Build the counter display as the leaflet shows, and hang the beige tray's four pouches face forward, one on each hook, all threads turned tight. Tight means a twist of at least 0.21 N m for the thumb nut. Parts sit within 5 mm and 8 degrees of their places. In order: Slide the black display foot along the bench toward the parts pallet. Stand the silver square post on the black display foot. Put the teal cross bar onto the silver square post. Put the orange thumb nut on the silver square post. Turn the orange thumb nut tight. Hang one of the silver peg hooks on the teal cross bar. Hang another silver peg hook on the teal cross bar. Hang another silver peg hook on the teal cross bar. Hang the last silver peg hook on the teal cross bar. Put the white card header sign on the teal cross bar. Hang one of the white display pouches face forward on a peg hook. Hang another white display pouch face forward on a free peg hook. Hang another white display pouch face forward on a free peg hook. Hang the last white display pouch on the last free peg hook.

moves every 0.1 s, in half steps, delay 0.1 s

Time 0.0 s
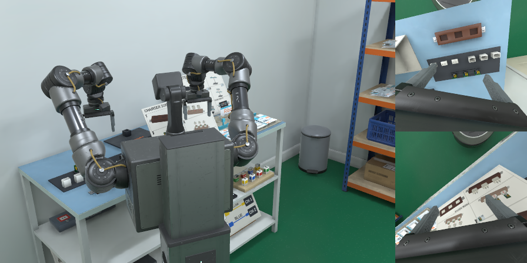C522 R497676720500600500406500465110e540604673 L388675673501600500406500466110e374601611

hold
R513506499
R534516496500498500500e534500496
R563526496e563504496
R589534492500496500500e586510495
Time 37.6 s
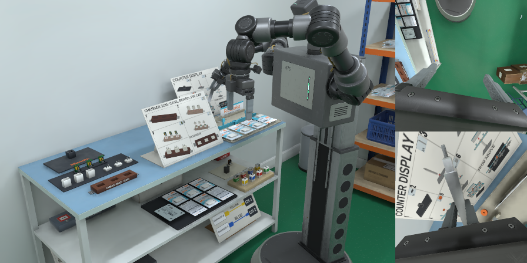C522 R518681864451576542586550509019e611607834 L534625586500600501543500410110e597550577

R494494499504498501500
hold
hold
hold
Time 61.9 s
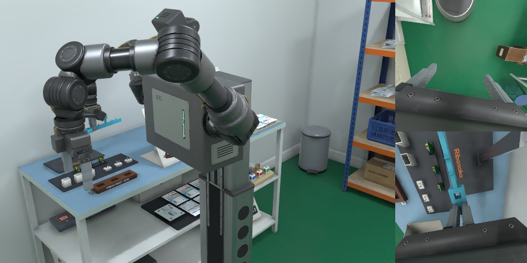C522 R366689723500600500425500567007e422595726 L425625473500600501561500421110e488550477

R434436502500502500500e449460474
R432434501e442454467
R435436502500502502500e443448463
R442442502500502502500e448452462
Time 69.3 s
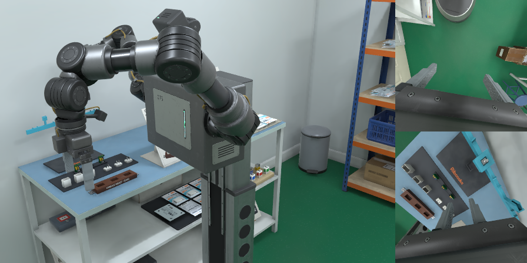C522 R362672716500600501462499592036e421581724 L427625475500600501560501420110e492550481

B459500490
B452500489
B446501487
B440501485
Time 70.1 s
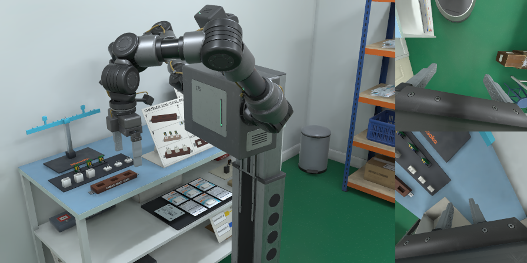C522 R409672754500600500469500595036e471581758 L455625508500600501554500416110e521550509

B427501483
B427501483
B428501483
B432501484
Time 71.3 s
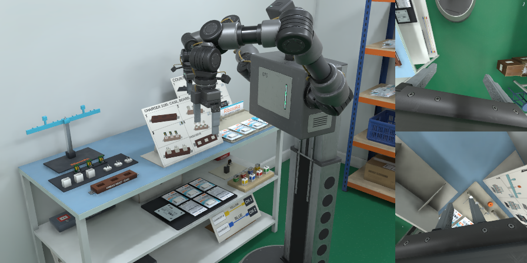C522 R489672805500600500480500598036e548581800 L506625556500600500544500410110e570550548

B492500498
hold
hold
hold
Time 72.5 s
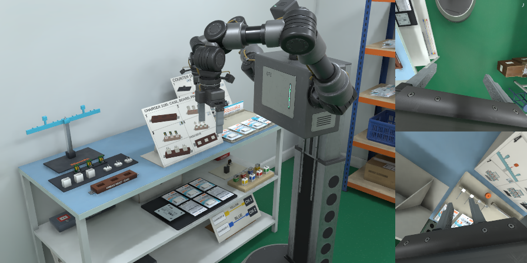C522 R500682817500600500502500600036e554585804 L508625558500600501543500410110e571550549

R536554553500542500500
R535554550500540500500
R533552548502540500500
R535556550502542500500
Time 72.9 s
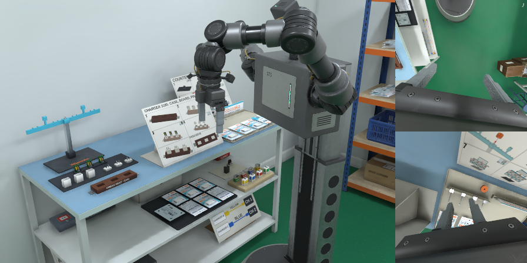C522 R507693828500600499530501595036e555591806 L508625558500600501543500410110e571550549

R535558550502540500500e506542510
R532560552500540500500e498550510
R532562554500540500500
R530562553500538500500
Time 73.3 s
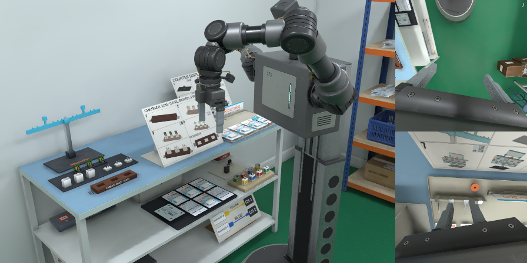C522 R513705838500600499556501583036e554601807 L508625558500600501543501410110e571550549

R525552546502530500500
R518538534502522500500
R512520518
R505506505502504500500
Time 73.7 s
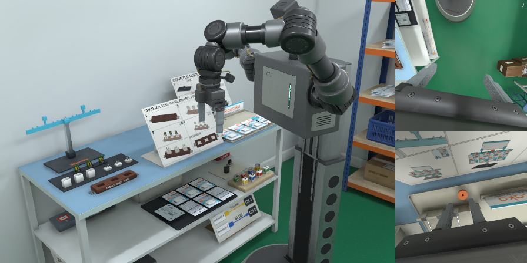C522 R518715847500600500571500570036e552608808 L508625558500600501543500410110e571550549

hold
hold
hold
hold
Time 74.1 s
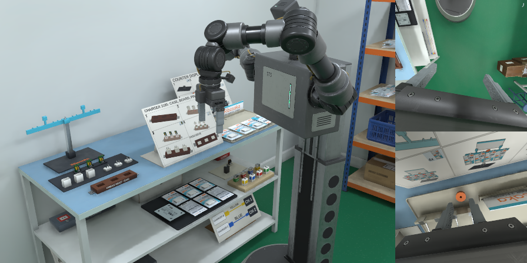C522 R518715847500600500572500570036e552608808 L508625558500600501543500410110e571550549

R500516500
R500534498
R499548498
R498550500
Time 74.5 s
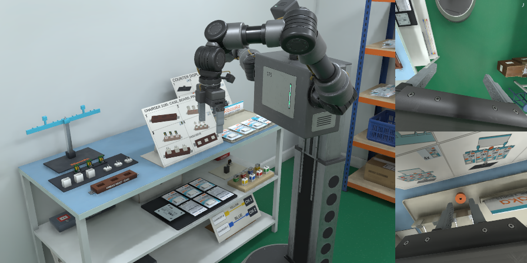C522 R518721847500600500572500570036e550611808 L508625558500600501543500410110e571550549

R498546500
R500536500
R500520500
hold
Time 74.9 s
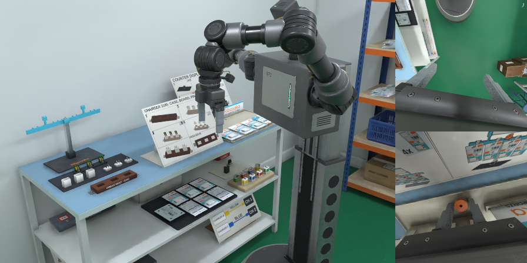C522 R518728847500600500572500570036e547616807 L508625558500600501543500410110e571550549

hold
R500498498500500500464
hold
hold
hold
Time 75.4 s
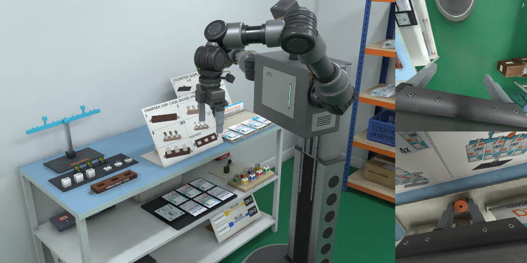C522 R518728847500600500572500570029e547616807 L508625558500600501543500410110e571550549

hold
hold
R500478500
R499450498500498500500
R492422492500484500500e521450499
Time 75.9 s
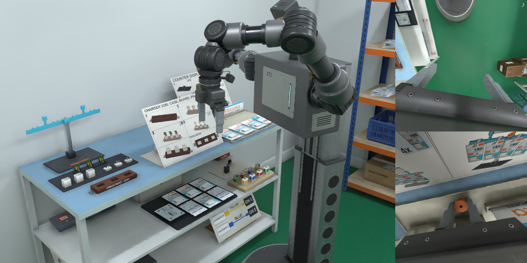C522 R518726847500600500572500570028e549613808 L508625558500600501543500410110e571550549

R480404482498466500500e519436499
R463398474498448500500e503434495
R454400470498438500500
R447404466500432500500
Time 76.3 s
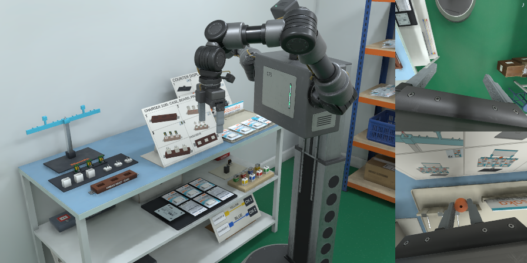C522 R513707843500600500551500586028e551600807 L508625558500600501543500410110e571550549

R445406463500430500500
R446404461500428500500
R448404462498428500500
R448404462498428500500e475442477
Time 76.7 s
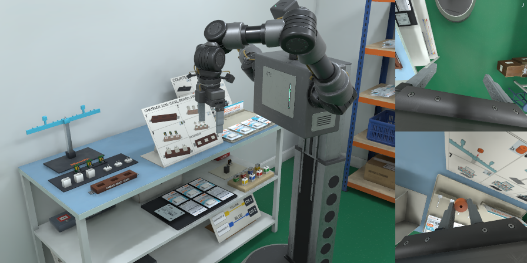C522 R502688836500600501505499600028e548586803 L508625558500600500543500410110e571550549

R446406461498428500500e473446475
R446406461498434500500e470446472
R450412462498440500500
R460428469500454500500
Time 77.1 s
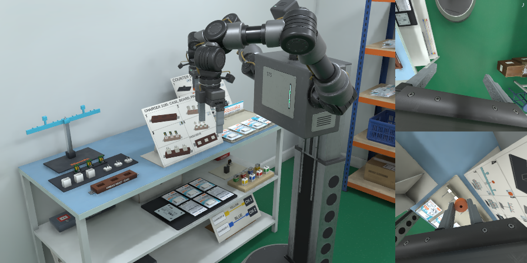C522 R492668828500600500459500591028e542575797 L508625558500600501543500410110e571550549

R471450478500468500500
R484472490500484500500
R495492497
hold
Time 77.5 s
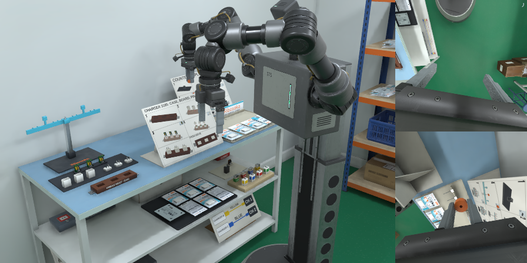C522 R487659824501600500442500581028e539570794 L508625557500600501543500410110e571550549

hold
hold
hold
hold
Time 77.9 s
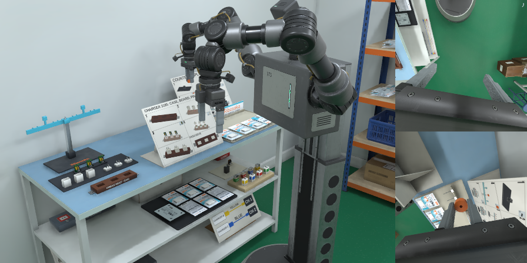C522 R487660824500600500442500581028e539570794 L508625558500600501543500410110e571550549

R500498500
R502498500
hold
hold
hold
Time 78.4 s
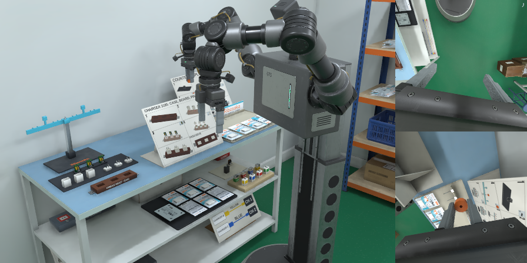C522 R487660824500600500442500581028e540570794 L508625558500600501543500410110e571550549

B502500501
B507500502
B516500504
B525500507
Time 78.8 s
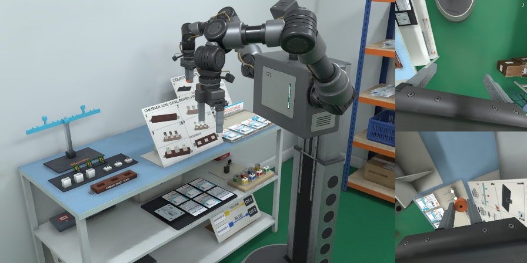C522 R484659823500600500442500581028e536570792 L507624556500600500543500410110e569550547

B533500509
B541500512
B549501514
B555501516
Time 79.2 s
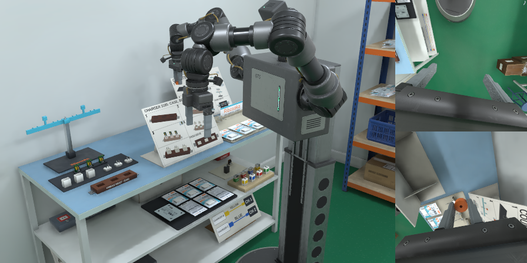C522 R463659811500600500439500579028e517570782 L495625545500600500546500411110e558550538

B559501515
B565501516
B568501518
B572501519
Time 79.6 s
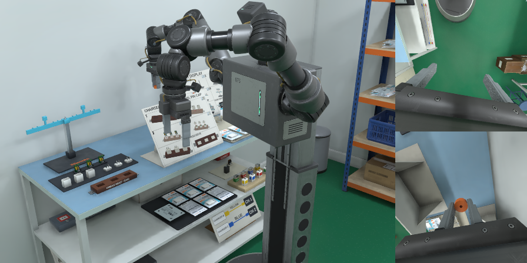C522 R433660791500600500435500576028e488570766 L477625528500600501551500414110e541550524

B574501520
R497498497 B574502521
B572502520
B570501518
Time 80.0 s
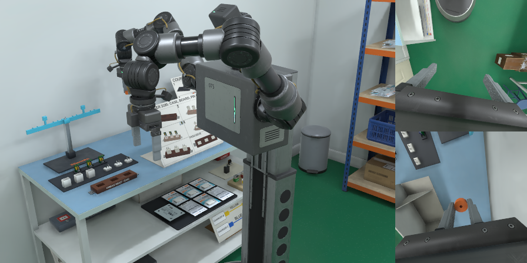C522 R397660765501600500430500572028e454570744 L458625505500600501556500417110e522550506

R506498501 B567501516
B564501517
B559501516
B555501514
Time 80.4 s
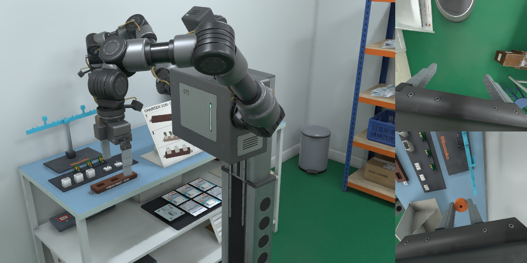C522 R369659743501600500427500569028e427570724 L442625486500600501560500420110e505550489

B548501513
B540501511
B533500508
B524500505
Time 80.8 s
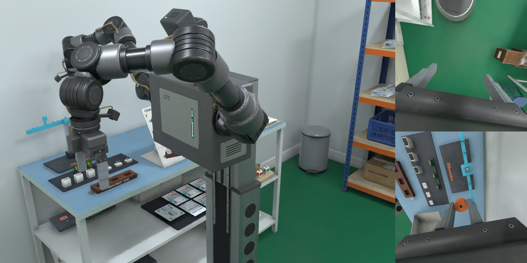C522 R350659726501600500425500566028e409570709 L432625472500600501563501422110e496550478

B516500504
R503500503
hold
hold
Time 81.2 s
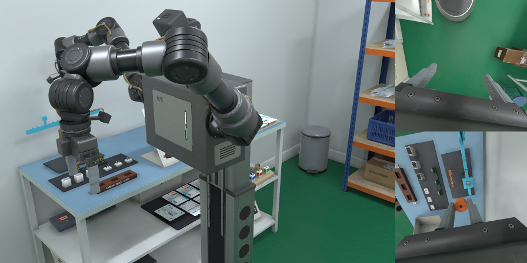C522 R346659723501600500424500566028e405570706 L429625469500600501563500422110e493550475

hold
hold
hold
hold
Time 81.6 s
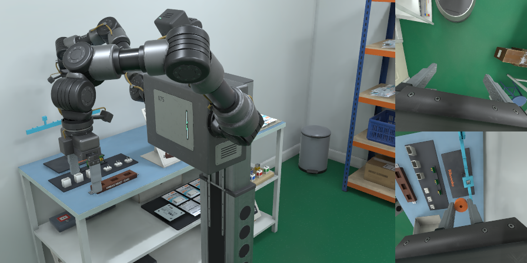C522 R347659723500600500424500566028e405570706 L430625469500600501563500422110e493550475

hold
hold
hold
hold
